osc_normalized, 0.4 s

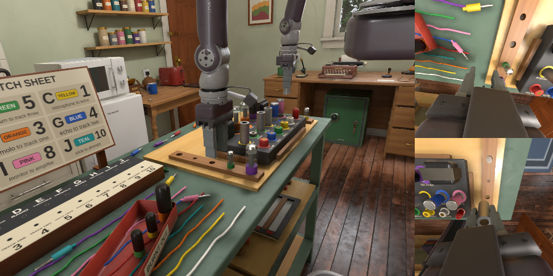R 406 -309 171, 0 1 -100, 20 -98 0, 28. L 386 269 109, 1 1 -100, 0 -100 -1, 39. Base. Camera 48 767 372, 55 -75 -36, -82 -57 -6

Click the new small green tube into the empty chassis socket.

[0.000, -0.005, -0.001, 0.000, 0.000, 0.000, 1.00, 0.009, -0.369, -0.037, 0.000, 0.000, 0.000, 0.18, 0.000, 0.000, 0.000]
